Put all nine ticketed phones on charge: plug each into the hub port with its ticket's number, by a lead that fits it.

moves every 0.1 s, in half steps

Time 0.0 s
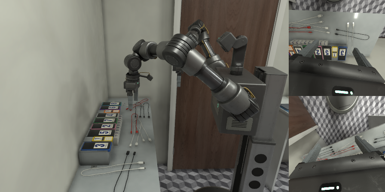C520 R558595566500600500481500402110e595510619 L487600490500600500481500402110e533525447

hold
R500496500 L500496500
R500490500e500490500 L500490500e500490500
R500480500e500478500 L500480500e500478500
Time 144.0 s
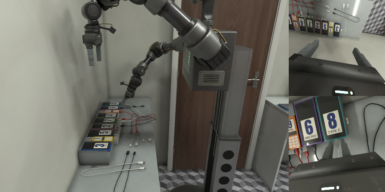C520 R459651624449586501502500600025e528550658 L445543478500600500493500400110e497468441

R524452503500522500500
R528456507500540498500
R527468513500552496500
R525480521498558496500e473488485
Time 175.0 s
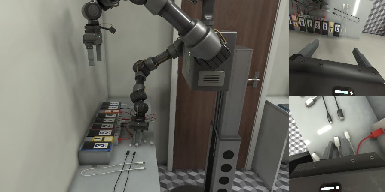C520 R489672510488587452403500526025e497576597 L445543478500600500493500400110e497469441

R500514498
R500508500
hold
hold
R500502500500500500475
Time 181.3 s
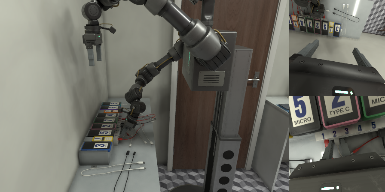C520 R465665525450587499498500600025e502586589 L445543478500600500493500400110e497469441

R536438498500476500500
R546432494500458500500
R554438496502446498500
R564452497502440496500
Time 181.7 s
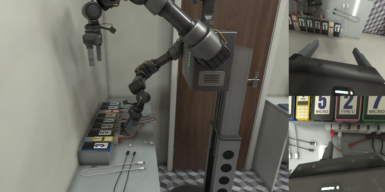C520 R475651524453587484467500595025e500582597 L446543478500600500493500400110e497469441

R574470497502438492500
R582486500504438490500
R588496504506440490500
R590502504508440490500
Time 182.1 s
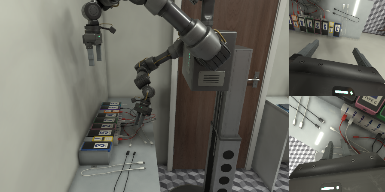C520 R492649524469590470430500572025e500577606 L445543478500600500493500400110e497469441

R586510506508440492500
R580518504504440496500
R570532503498442500500
R556544501492444502500
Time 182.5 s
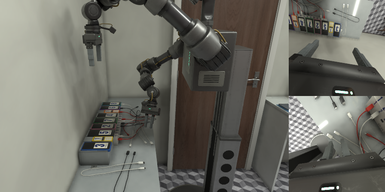C520 R508654525485591462407500536025e504580612 L445543478500600500493500400110e497469441

R542548502488452503500
R534546502486460503500
R526538499488468501500
R518528499492476502500
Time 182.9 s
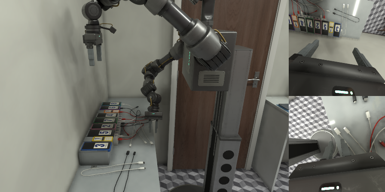C520 R515663525496587451400500509025e513586620 L446543478500600500493500400110e497469441

R510516498494484500500
R504508498
hold
hold
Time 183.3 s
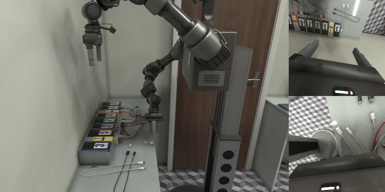C520 R516664525498586450400500504025e514587621 L445543478500600500493500400110e497469441

R500500500500498502496
R496506490500490500500
R493512480502480500500
R489516469502470500500
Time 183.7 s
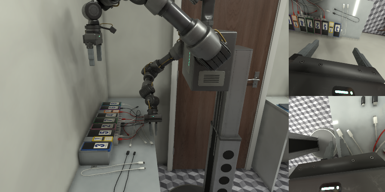C520 R515666522503587450400500494021e512587618 L446543478500600500493500400110e497469441

R487520467500466500500
R487520469500468500500
R491518476500472500500
R493516480500476500500
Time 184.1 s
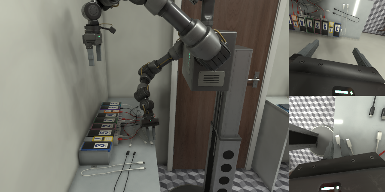C520 R512670516514587452404500472021e506586607 L445543478500600500493500400110e497469441

R495518486500480500500
R496518490500488500500
R498514496
R500510500
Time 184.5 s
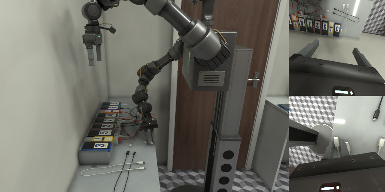C520 R511673514518587453407500464021e505586602 L445543478500600500493500400110e497469441

hold
hold
hold
R502502500500500500479
hold
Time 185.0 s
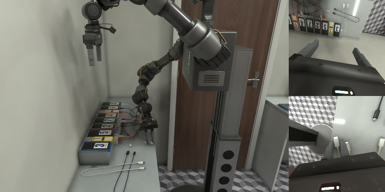C520 R511673514518586453407500464021e505586602 L445543478500600500493500400110e497469441

hold
hold
hold
hold
R498476500500508500500
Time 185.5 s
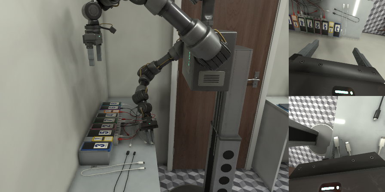C520 R512673514518586453407500464015e505586602 L446543478500600500493500400110e497469441

R496450500500520500500
R494438500500536500500
R490440504500550500500
R477452513500558500500e512494539
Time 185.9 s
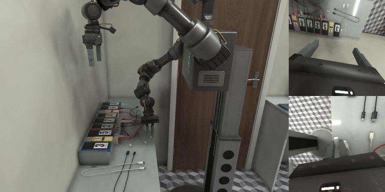C520 R510662514506587450401500488015e506584609 L445543478500600500493500400110e497469441

R467468525500560500500
R454484534500560500500
R448494542500560500500
R444496545500560500500
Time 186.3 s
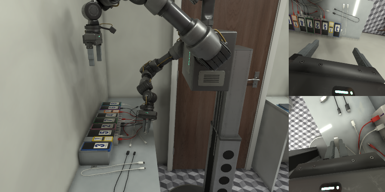C520 R501658521484587453405500532015e510584617 L445543478500600500493500400110e497469441

R446496548500560502500
R446498548500560502500
R446498550502560500500
R446498548502560500500
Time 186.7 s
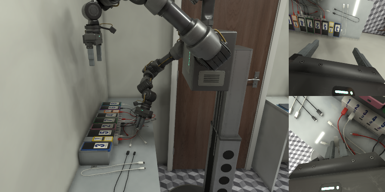C520 R490657531466587464428500569015e514586622 L446543478500600500493500400110e497469441

R448502546500560500500
R450512540500560500500
R453520532500558500500
R457530520502554500500
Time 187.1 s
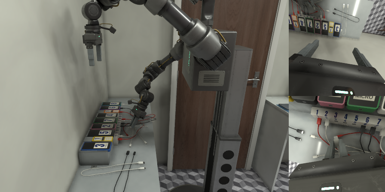C520 R479659540454587482464501593015e515589619 L445543478500600500493500400110e497469441

R461536510502550502500
R464534504502544502500
R466528502500536500500
R468516501500520500500
